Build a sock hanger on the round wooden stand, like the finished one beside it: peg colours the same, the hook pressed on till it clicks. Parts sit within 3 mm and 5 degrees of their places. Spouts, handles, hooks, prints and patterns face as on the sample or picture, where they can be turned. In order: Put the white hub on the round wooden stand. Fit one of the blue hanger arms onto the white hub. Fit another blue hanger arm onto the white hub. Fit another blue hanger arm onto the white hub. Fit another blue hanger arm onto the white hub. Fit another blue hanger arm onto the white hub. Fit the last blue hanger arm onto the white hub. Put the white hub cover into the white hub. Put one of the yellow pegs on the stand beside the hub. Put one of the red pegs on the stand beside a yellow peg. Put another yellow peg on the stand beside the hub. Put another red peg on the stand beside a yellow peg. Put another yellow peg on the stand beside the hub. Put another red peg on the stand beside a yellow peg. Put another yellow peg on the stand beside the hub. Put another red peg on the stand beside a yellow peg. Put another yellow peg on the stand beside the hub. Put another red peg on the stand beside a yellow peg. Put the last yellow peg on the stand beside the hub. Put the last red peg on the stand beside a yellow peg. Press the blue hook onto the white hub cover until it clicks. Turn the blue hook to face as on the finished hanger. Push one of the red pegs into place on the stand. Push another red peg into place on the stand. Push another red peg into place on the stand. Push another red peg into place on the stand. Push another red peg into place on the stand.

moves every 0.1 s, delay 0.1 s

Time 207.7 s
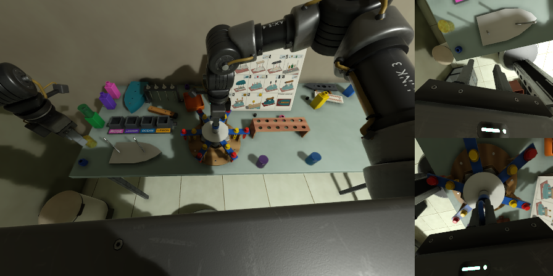C557 R508624345500600500499500600007e563530335 L393607316500600500590500457044e353522274

R500509500
R500509500
R500509500
R500508500
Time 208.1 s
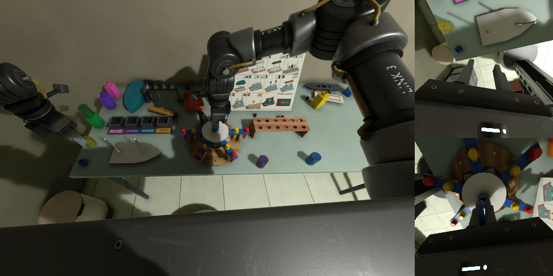C557 R508627345499600500498500600007e563533335 L393607316500600500590500457044e353522274

R500506500
R501508500
R501510500
hold
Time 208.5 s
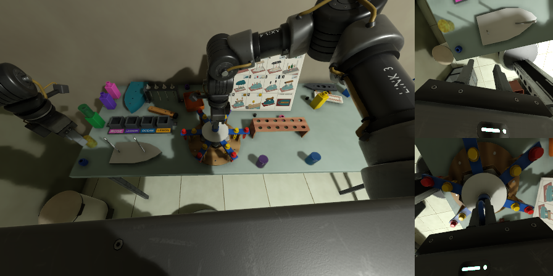C557 R508627345499600500498500600007e563533336 L393607316500600500590500457044e353522275

hold
R501511500
R501512500
R501513500
R501514500
R501514500
hold
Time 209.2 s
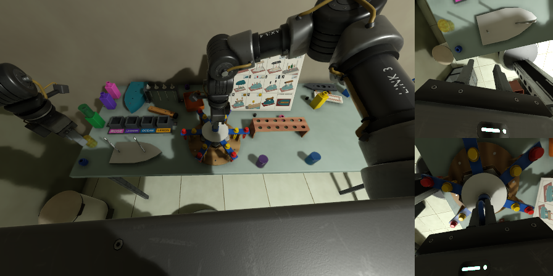C557 R508628346500600500498500600007e563534336 L393607316500600501590500457044e353522275

R501514500
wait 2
R501511500
R501508500
R501506500
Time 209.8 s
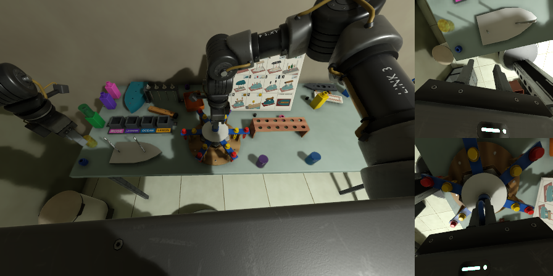C557 R508628345500600500498500600007e563533336 L393607316500600500590500457044e353522274

R501503500
R501500500
R501498500
hold
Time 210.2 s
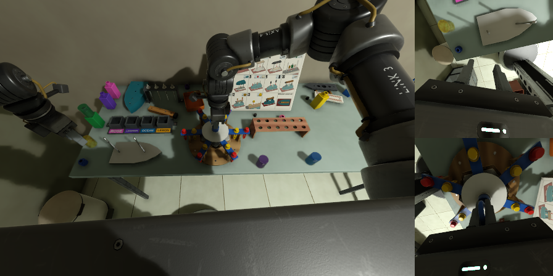C557 R508627345500600500498500600007e563533335 L393607316500600500590500457044e353522274

R501498500
hold
hold
hold
R500500500
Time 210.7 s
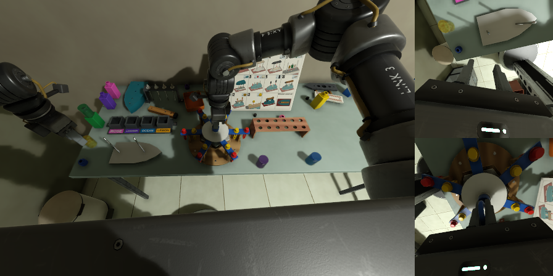C557 R508627345499600500498500600007e564533335 L393607316500600500590500457044e353522274

hold
hold
R501500500
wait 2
R501500500500500500523
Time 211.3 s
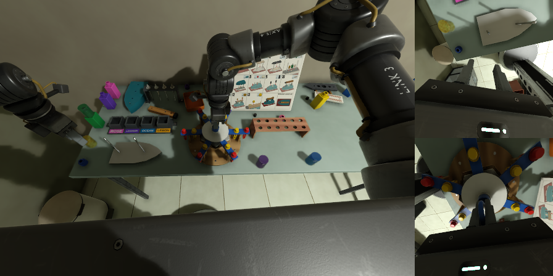C557 R508627345499600500498500600007e564533335 L393607316500600500590500457044e353522274

hold
hold
hold
hold
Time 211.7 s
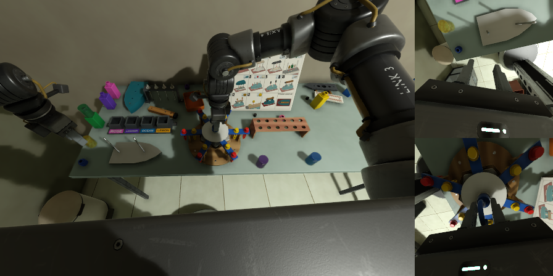C557 R508627345499600500498500600030e564533335 L393607316500600500590500457044e353522274

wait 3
R500490499
R500479499
R500464500
R501457500e503468492
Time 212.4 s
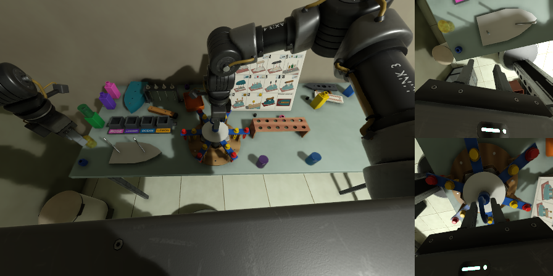C557 R508620345499600500498500600030e564528334 L393607316500600500590500457044e353522274

R506457499e506460488
R513464497e512462487
R530474494
R546482492
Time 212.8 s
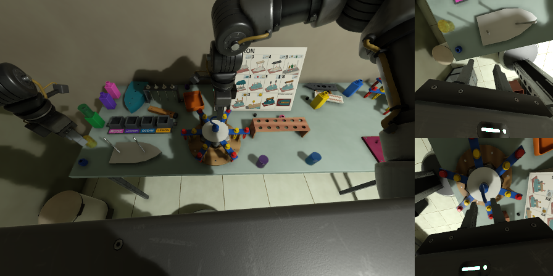C557 R513606344499600500498500600030e570515330 L394607316500600500590500457044e353522274

R560491489
R567495488
R570497487
R568497487e563499475
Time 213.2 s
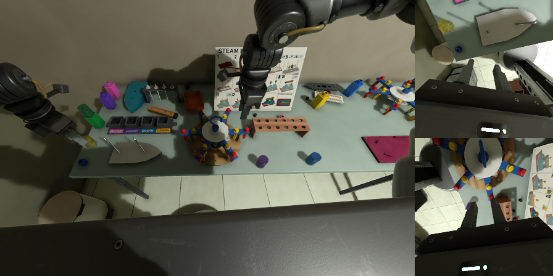C557 R537603339499600500498500600030e593513324 L393607316500600500590500457044e352522274

R562498488e555500474
R555498489e549501474
R542499492
R528499495
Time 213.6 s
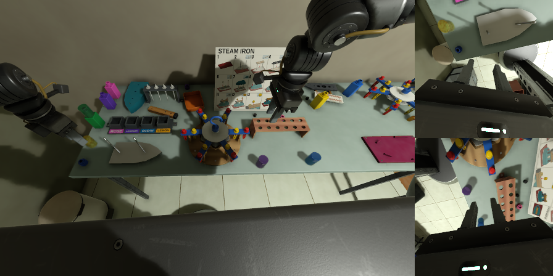C557 R558603335499600500498500600030e613514314 L393607316500600500590500457044e352522274

R514500498
hold
R500500500
hold
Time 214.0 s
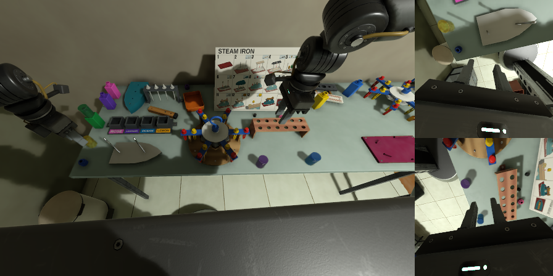C557 R562603335499600500498500600030e616515312 L393608316500600500590500457044e353522274

hold
R491500501
R479501504
R462502507
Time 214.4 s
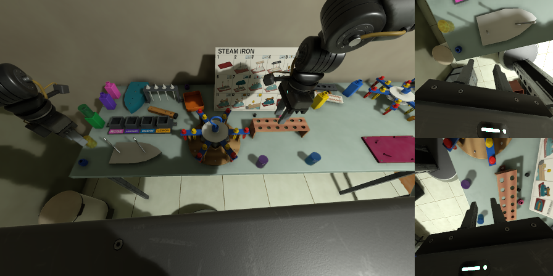C557 R559603335499600500498500600030e613514314 L393607316500600500590501457044e352522274

R450503509
R440504511500501499500e443497527
R436504512e437497525
R433504512e434500522
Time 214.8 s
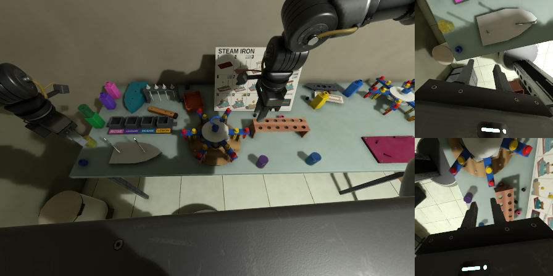C557 R538604339500600500499500600030e593513324 L393607316500600500590500457044e353522274

R433504512e436503517
R439505511
R448507509
R462508507
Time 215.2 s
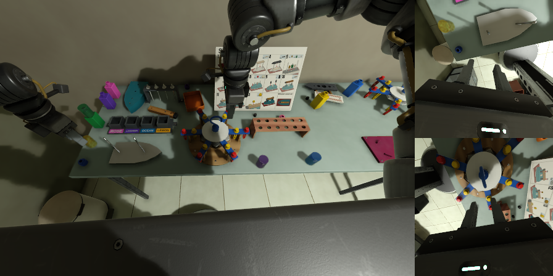C557 R514606344501600499499501600030e570515330 L393607316500600500590500457044e353522274

R477509504
R490506502
hold
hold
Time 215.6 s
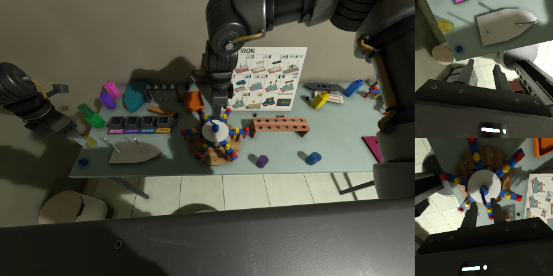C557 R508608345500600500499500600030e563517331 L393607316500600500590500457044e353522274

hold
hold
R500508500500499500500
R500517500500498500500
R500527500
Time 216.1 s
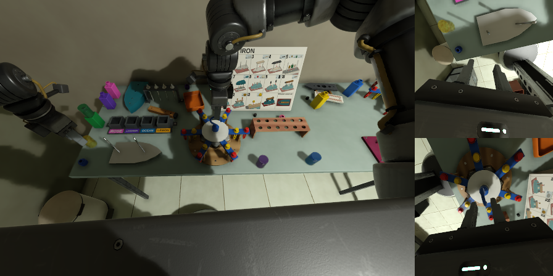C557 R508610345500600500498500600030e563519332 L393607316500600500590500457044e353522274

R500532501
R500534500
R500531500
R500523500
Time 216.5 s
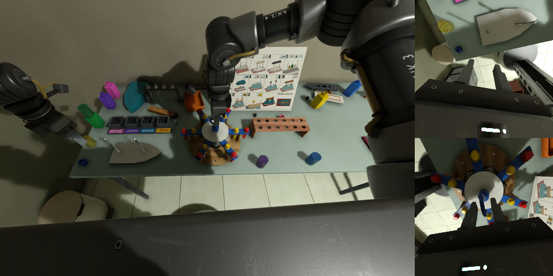C557 R508622345500600500497500600030e562527334 L393607316500600500590500457044e353522274

R500516500
R500507500
hold
hold
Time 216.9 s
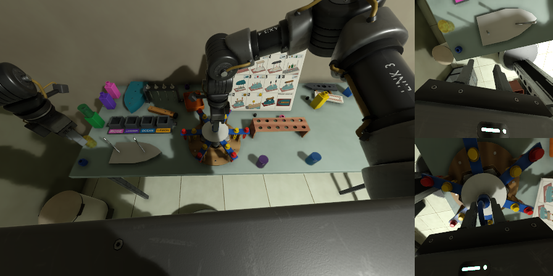C557 R508628345500600500497500600030e561531335 L393607316500600500590500457044e353522274

hold
hold
R500500500500500500470
hold
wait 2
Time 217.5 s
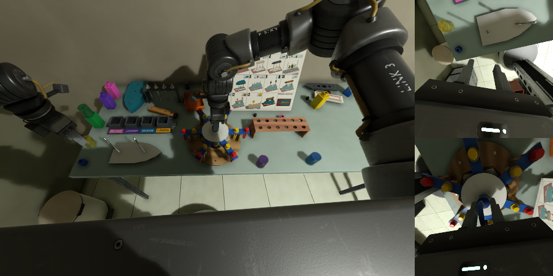C557 R508628345500600500497500600008e561531335 L393607316500600500590500457044e353522274

hold
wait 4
R500500500500501500500
R500500500500502500500
hold
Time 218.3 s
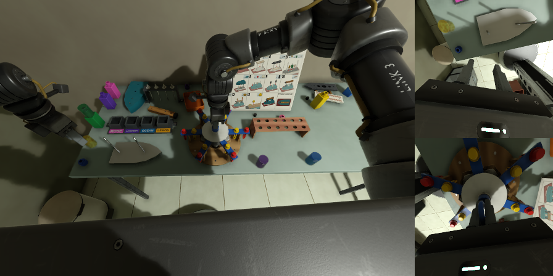C557 R508628345500600500498500600007e561531335 L393607316500600500590500457044e353522274

R501500500500502500500
R501500500500503500500
hold
hold
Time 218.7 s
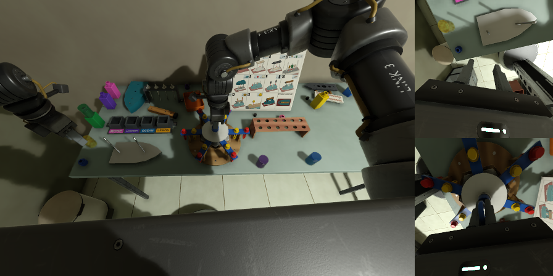C557 R508628345500600500500500600007e562531335 L393607316500600500590500457044e353522274

hold
R501500500500501500500
hold
R501500500500502500500
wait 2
